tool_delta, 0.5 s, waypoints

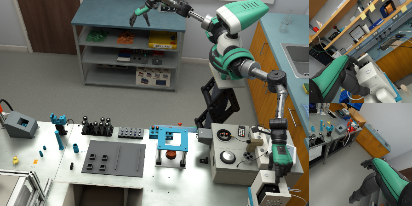R -58 964 1741, 0 100 0, -99 0 -11, 96, tips 15 -12 123, 21 106 124, 4 106 125, -13 107 122, -28 104 102. L 543 1040 646, -3 93 -38, 7 38 92, 52, tips 15 -1 125, 15 -92 125, 7 -44 74, -10 -40 66, -21 -39 60. Base. Camera 1468, 3 70 72, 100 -4 0

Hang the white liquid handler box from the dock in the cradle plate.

R499502501500500500500 L500507520500500500499t500500500i500500500m500500499r500500500l500500500 B500500500
